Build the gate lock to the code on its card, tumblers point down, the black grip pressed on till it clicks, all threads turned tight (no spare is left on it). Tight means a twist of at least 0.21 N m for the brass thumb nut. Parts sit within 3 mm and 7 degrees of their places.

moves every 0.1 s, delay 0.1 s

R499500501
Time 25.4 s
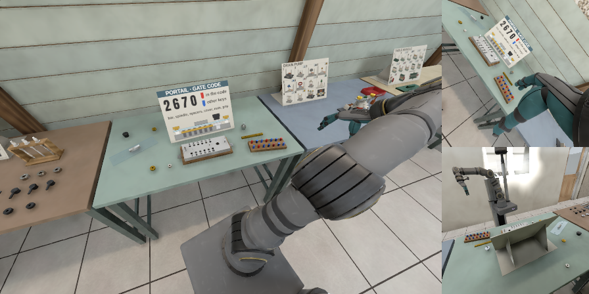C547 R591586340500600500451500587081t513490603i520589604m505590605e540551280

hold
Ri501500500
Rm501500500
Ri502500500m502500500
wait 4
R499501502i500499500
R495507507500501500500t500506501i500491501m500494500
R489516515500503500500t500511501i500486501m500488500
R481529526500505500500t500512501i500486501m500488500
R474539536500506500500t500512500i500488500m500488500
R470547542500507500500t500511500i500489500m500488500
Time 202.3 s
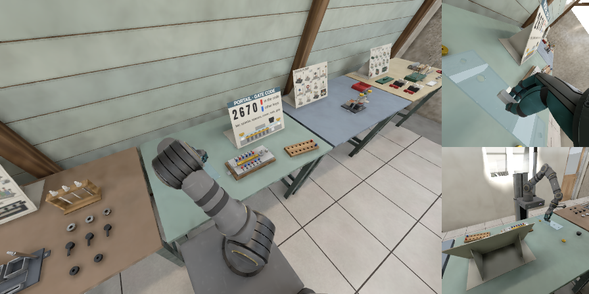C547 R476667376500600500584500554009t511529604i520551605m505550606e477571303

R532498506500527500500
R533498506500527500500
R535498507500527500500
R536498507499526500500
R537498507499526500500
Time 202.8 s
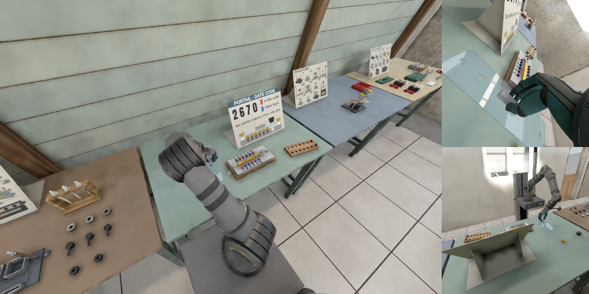C548 R488666378500600500598500521009t511529604i520550605m505550606e479574309

R538498508500526500500
R539498509500526500500
R540498510500526500500
R541498510500526500500
R541498511500527500500
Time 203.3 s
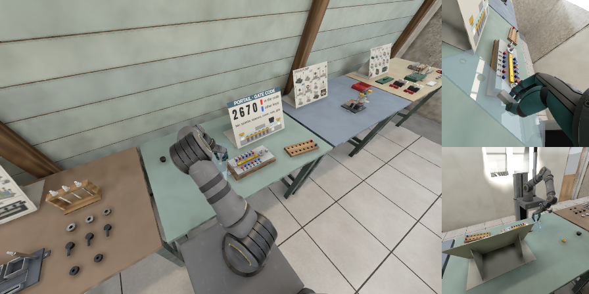C548 R503666382500600500599500486009t511529604i520550605m505550606e483578317

R542498511500527500500
R543497511500526500500
R541498510500525500500
R530498507500518500500
hold
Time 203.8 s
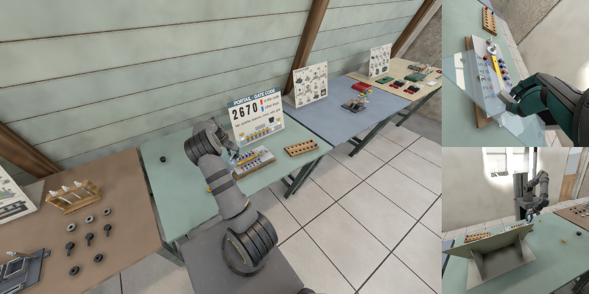C548 R519665386500600500588500452009t511529604i520550605m505550606e490584326

R506499502
hold
hold
hold
hold
R501499500
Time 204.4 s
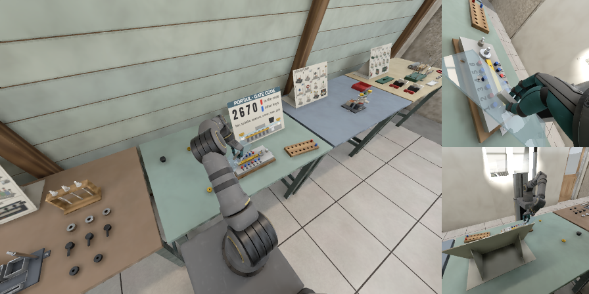C548 R522665386500600500585500447009t511529604i520550605m505550606e491585327

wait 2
R512499503500508500500
R523499506500516500500
R530499508500523500500
R529499508500526500500
R525499506500526500500
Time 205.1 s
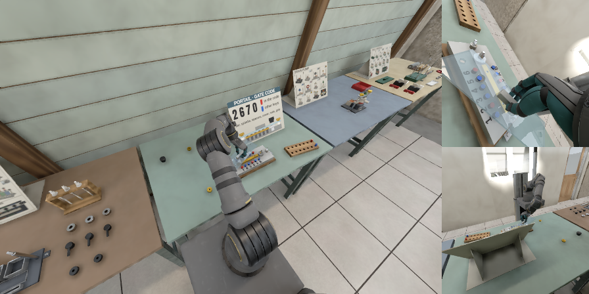C548 R529665388500600500573500432009t511529604i520550605m505550606e497589332

R523499505500526500500
R529500507500522500500i499490496
R535501509500518500500
R535503509500511500500
R529504507
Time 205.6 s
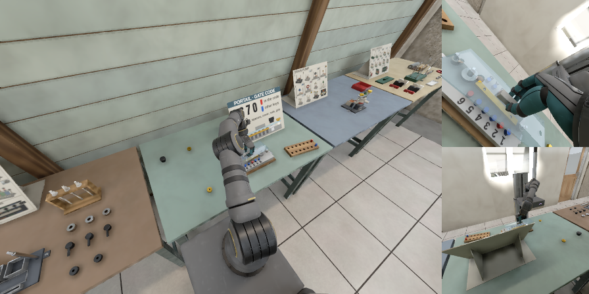C548 R540666391500600500551500414009t511529604i521550605m505550606e509598339

R517503504t503518494i498492497
hold
R503500501
hold
hold
hold
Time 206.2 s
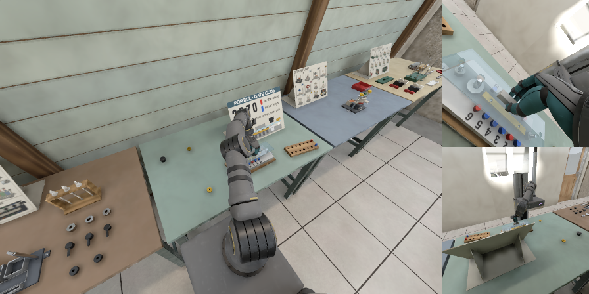C548 R545667392500600500549500413009t512528605i520550605m505550606e513601340

R499501499500502501500
R498502499500503501500
hold
hold
R500500500
hold
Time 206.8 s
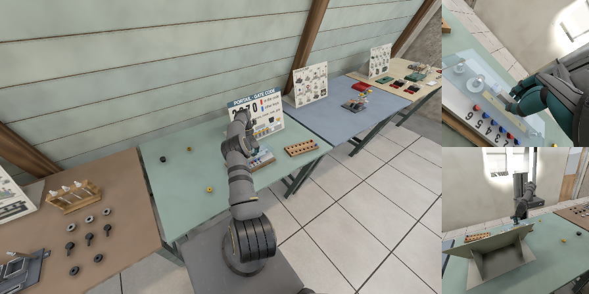C548 R544667392499600500547500412009t512528605i520550605m505550606e513602340

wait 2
R500500499
R500501499500500501500
R500503499
R500505500
R500507500
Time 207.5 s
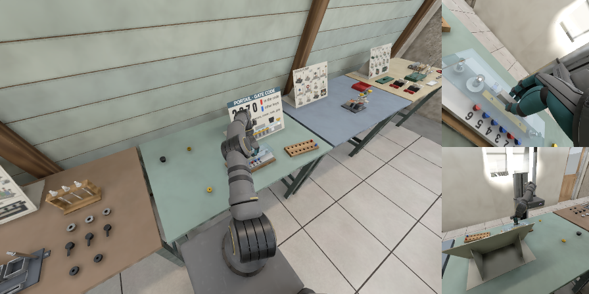C548 R544668392498600500547501412009t512528605i520550605m505550606e513602340

R500507500
R500507500
R500507500
R500507500
R500507500
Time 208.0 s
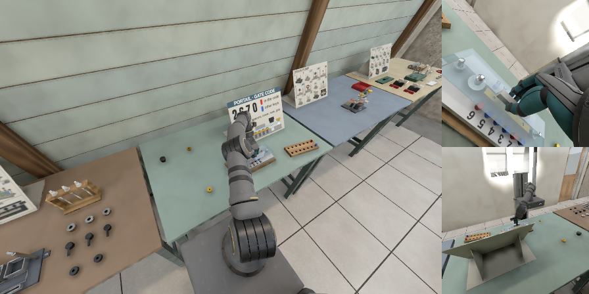C548 R544671392498600500547500412009t512528605i520550605m505550606e514604340

R500507500
hold
hold
hold
Rt502515495i498493497m500492496
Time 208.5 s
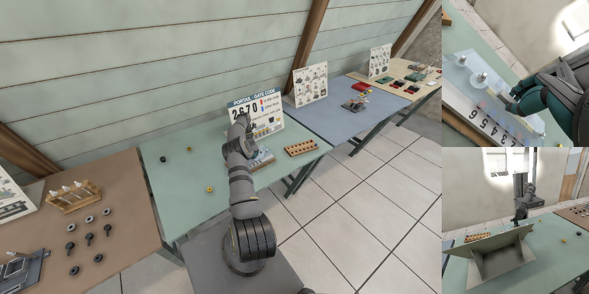C548 R544673392498600500547501412010t512528605i519550605m505550605e514605341

Rt501506498i499497499m500497498
Rt500499500i500501500m500501500
Rt500499500i501501500m500501500
Rt500498500i501502500m500502500
R500498500t500498500i500502500m500502500
R500492500t500494500i500505500m500505500
R498486499t501490500i500511501m500510500
R490483493t501488500i500513501m500512500
R483483487500498500500t501492499i500509500
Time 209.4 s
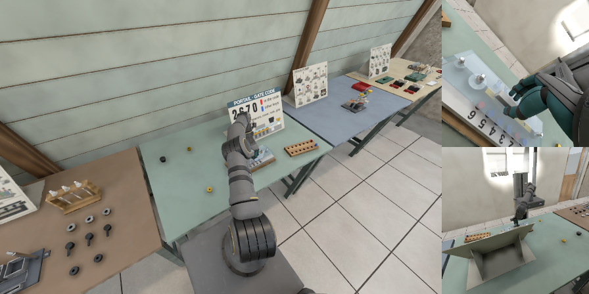C548 R544670392498600500547501412030t512518605i520561606m505560606e513602340

R482488485500494500500
R486492488500488500500
R491496492500482500500
R494498495500477500500
R494499495500475499500
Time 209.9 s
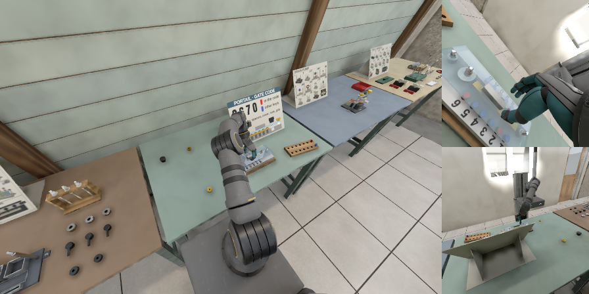C548 R538667388498600500561501421039t512514604i520565605m505565606e504592336

R494499495500474499500
R493499495500473499500
R493499494500473500500
R492499494500473500500
R492499493500473500500
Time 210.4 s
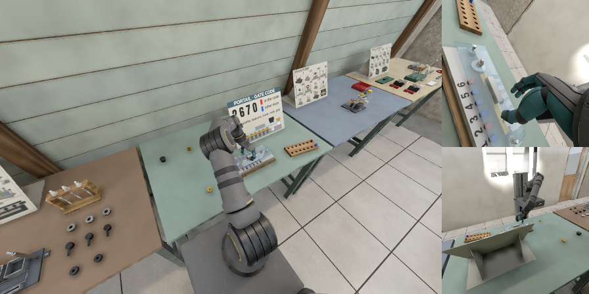C548 R536667385499600500585501447039t512514604i520565605m505565606e496584330

R492499493500474500500
R492499493500474500500
R491500493500474500500
R490500493500473500500
R489500492500473500500
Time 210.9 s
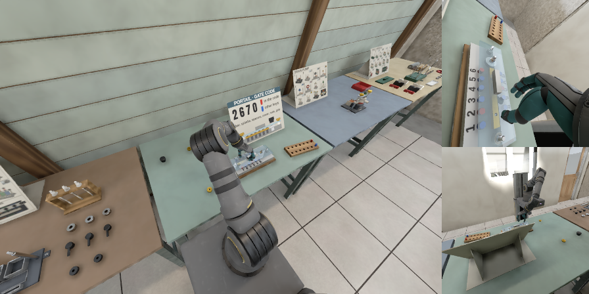C548 R532667383499600499598501480039t512514604i520565605m505565606e492576322

R489499491500473500500
R489499490501474500500
R488499490501474500500
R488500491500474500500
R488500491500474500500e501484481
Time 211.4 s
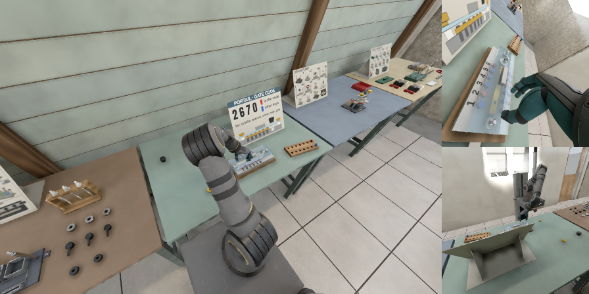C547 R528667379499600500599501516039t512514604i520565605m505565606e489569314

R488500491500473499500e502485482
R488500490500473500500e502485481
R488500490500473500500
R488500490500474500500
R488500490500474500500
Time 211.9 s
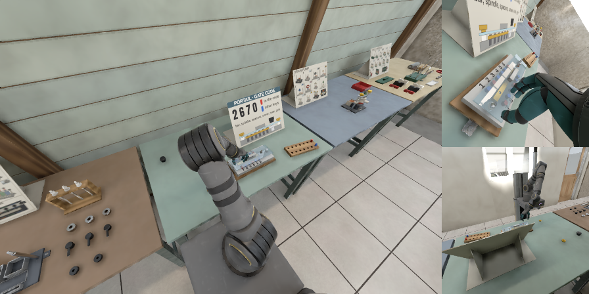C547 R523667376500600500587500550039t512514604i520565605m505565606e490564307

R488500491500474500500
R488500490500474500500
R489500491500475500500
R492500493500481500500
R495500496
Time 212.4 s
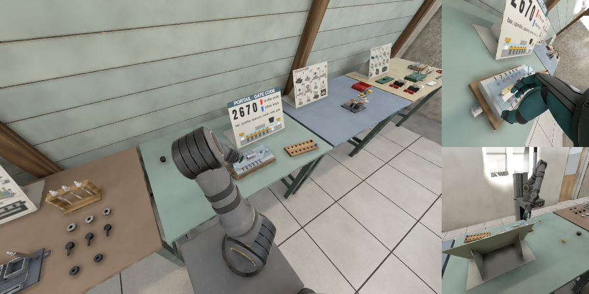C547 R519667372500600500565500576039t512514604i520565605m505565606e488561301

hold
hold
hold
R497500498500492500500
R493500495500484500500
R490500492500477500500
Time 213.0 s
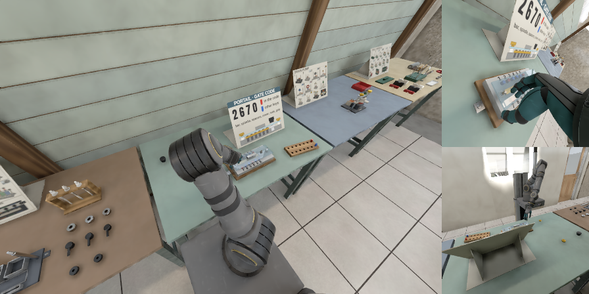C547 R518667371500600500559500580039t512514604i520565605m505565606e487561299

R488499491500475500500
R488499491500474500500
R488500491500474500500e488505491
R488500491500473500500e488506493
R488500491500473501500e490505495
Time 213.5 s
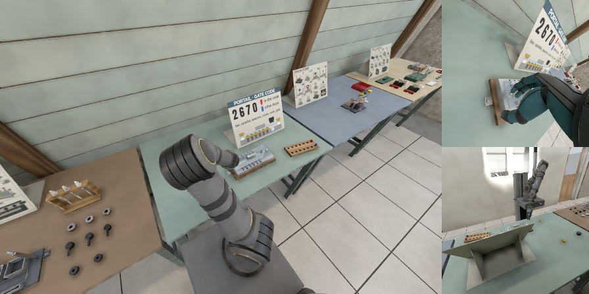C547 R513667368501600500529500596039t512514604i520565605m505565606e483562295

R488500490500473501500
R489500490500473501500
R489500490500474500500
R489500491500474500500
R488500491500474500500
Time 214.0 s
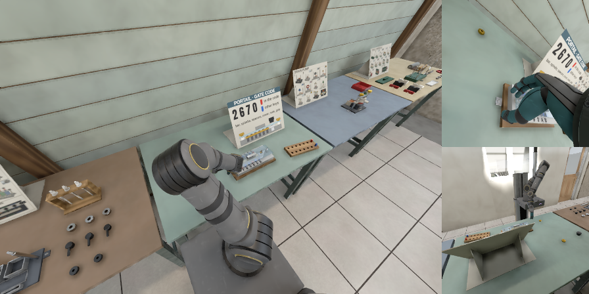C547 R509667364500600500494500600039t512514604i520565605m505565606e481563295

R488500491500473500500e502501506
R488500491500473500500e502501506
R489500491499473500500e501502507
R488500491499474501500
R488499491499474501500
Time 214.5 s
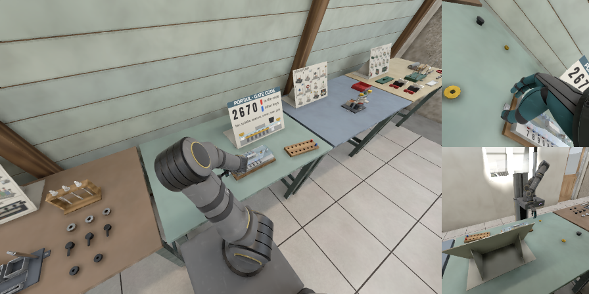C547 R504667360501600500459500591039t512514604i520565605m505565606e482563297

R488500491500474501500
R489500491500473500500
R489500491500473500500
R490500492500473500500e499505510
R490500493500474500500
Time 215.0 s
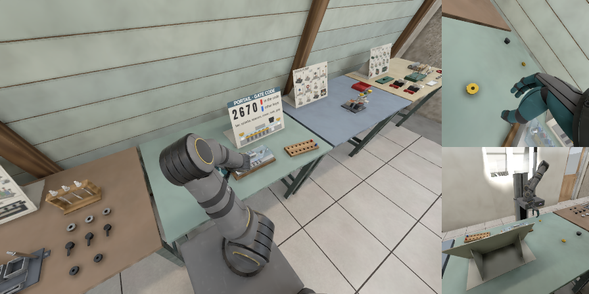C547 R499667356500600501429500571039t512514604i520565605m505565606e484564300

R491501493499474500500
R492501493499474500500
R492501494499473501500
R493501494500473501500
R493502495500473501500
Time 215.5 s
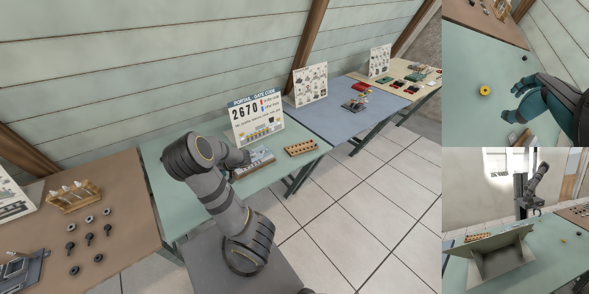C547 R496667354500600500409500541039t512514604i520565605m505565606e483566304

R493502495500473500500e496510510
R493502495500474500500
R494502495499474500500
R494502495499474500500
R495502496500476500500
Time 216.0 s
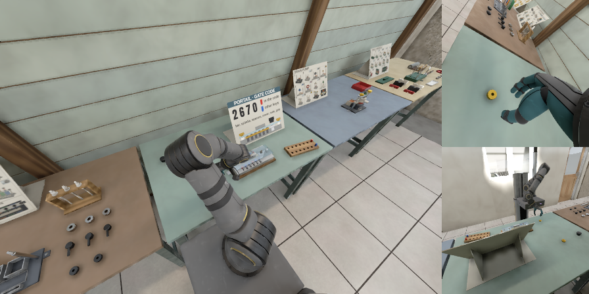C547 R493668352500600500400500507039t512514604i520565605m505565606e482570308

R494503495500479500500
R489511491500486500500
R483519487
R483524488
R488523491500499500500
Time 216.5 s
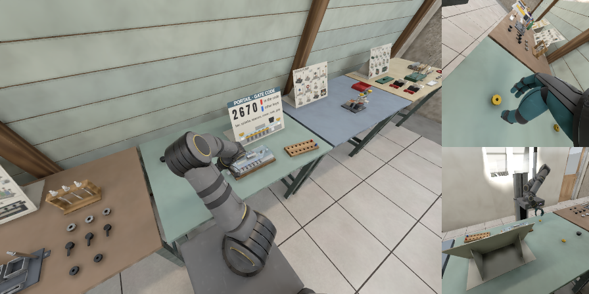C547 R489672348500600500401500484039t512514604i520565605m505565606e480572309

R495516495
hold
hold
hold
hold
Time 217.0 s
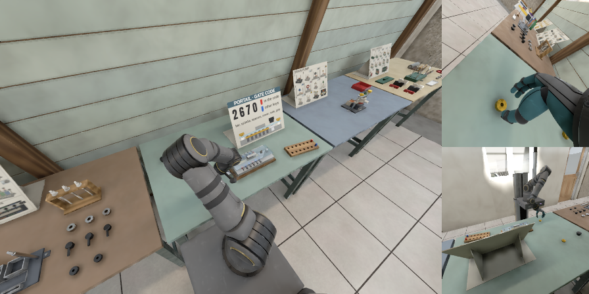C547 R487677346500600500401500484039t512514604i520565605m505565606e479574310

R498506502e495507502
R496513502
R495521502
R497526501
R499525500
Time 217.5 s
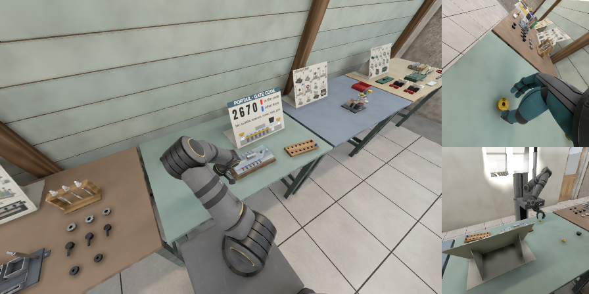C547 R485682347500600500401500484039t512514604i520565605m505565606e477579312

R500521500
R501514500
hold
hold
hold
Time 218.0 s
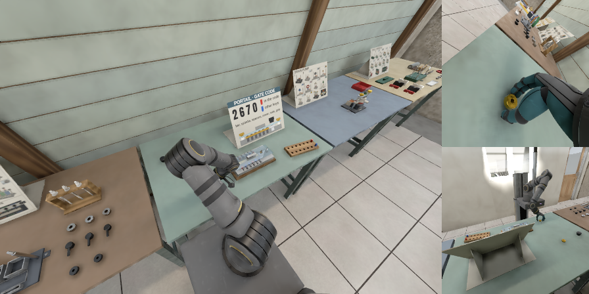C547 R485688347500600500401500484039t512514604i520565605m505565606e477582315

hold
Rt500503500i500498500m501497499
Rt500505500i500495500m501494499
Rm500495500
Rt500504500i500495500m500496500
Rt500503500i500496500m500496500
Rt500503500i500496500m500495500
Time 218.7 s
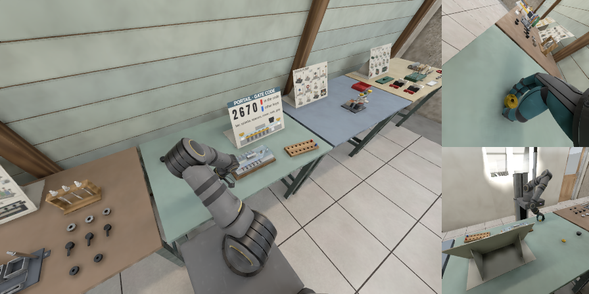C547 R486688347500600500401500484027t513519604i520559605m505559605e477582315

Rt500503500i500496500
Rt500503500i500496500m500495500
Rt500499500i499500500m500499500
Rt500504499i499499499m500498499
Rt501508498i499497499m500497498
Rt501512498i500496499m500496498
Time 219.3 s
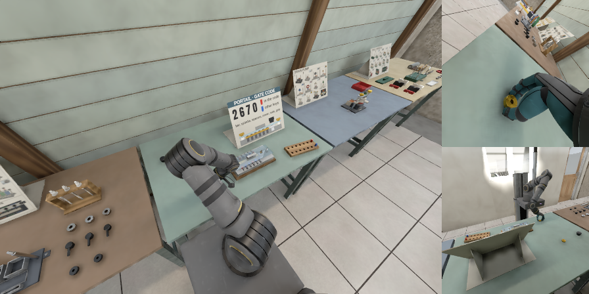C547 R485688347500600500401500484024t513520604i520556605m505556605e477582315

R500498501t501510498i500496499
R500490501i500495499m500495499
R501479502t500509498
R507466506
R512457511500502500500e509476487
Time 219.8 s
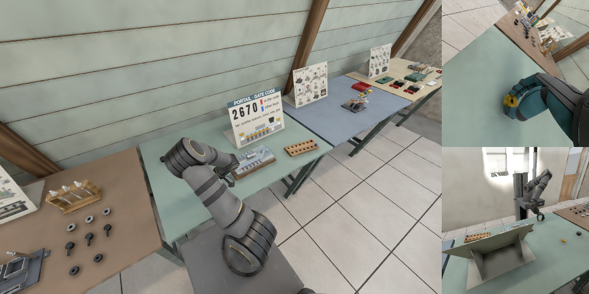C548 R486684347500600500401500484022t513521604i520556605m506555605e478579313

R515462513500509500500e509479489
R515472513499517500500
R514483513499523500500
R516489515500526500500
R518492517500527500500
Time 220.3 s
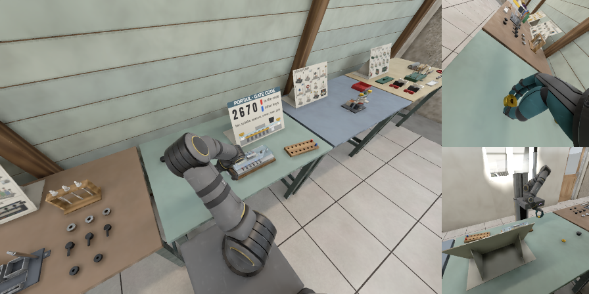C547 R491672352500600500400500501022t513521604i520556605m506555605e481572310

R520494519500527500500
R522495520500526500500
R523495521500526500500
R524495521500526500500e504500504
R524495522500527500500
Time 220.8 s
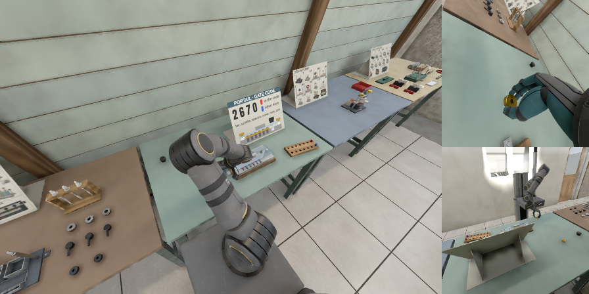C547 R499670359500600500407500536022t513521604i520556605m506555605e484571311

R524495521500527500500
R523495522501527500500
R523495521501527500500
R523495521500527500500
R523496521500527500500
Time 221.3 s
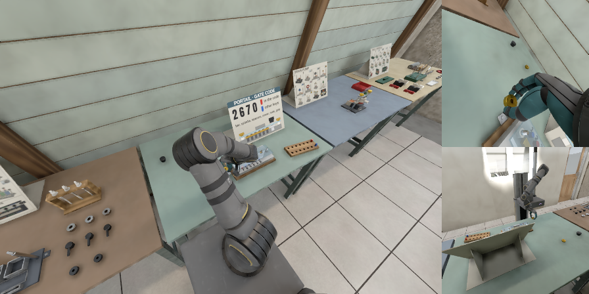C547 R508668367500600500425500567022t513521604i520556605m506555605e486571313

R522496520500526500500e498502501
R519497518500526499500
R517497515500526499500
R514498513500523499500
R513499512501520500500
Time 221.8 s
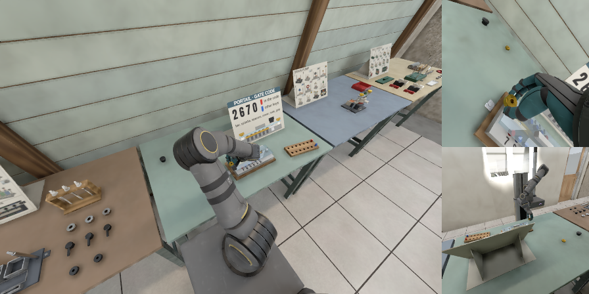C548 R516667374500600499453501588022t513521604i520556605m506555605e485571312

R513501512501513500500
R512504512
R510504509
hold
hold
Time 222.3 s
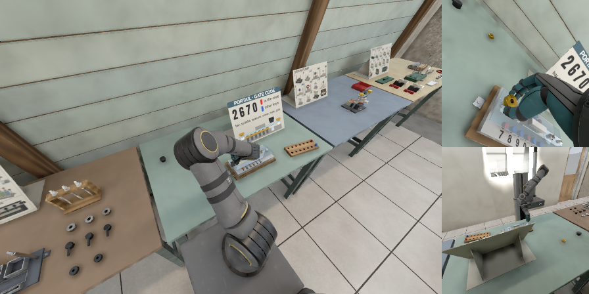C548 R520668378500600500467500594022t513521604i520556605m506555605e486573315

Rt502510498m499494498
hold
hold
R500504501
R500508502
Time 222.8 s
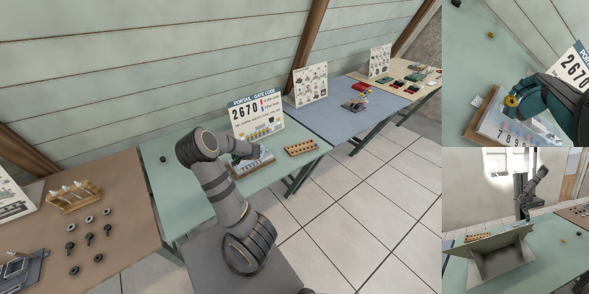C547 R520668379500600500467500594022t514521604i520556605m505555605e486573315

R500511502
R500511501
Rt499510498m500496498
hold
hold
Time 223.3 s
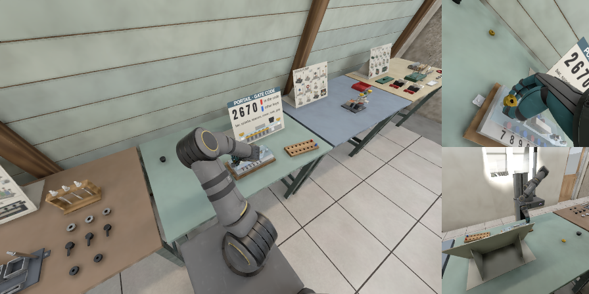C548 R520672379500600500467500594022t513521604i520556605m505555605e485575317

hold
R500500500499508500500t500514496i499493498m500493497
R500500500499517500500i499492498e491498491
R500500500500531500500t500516495i499491498m500491497
R500500501500543500500
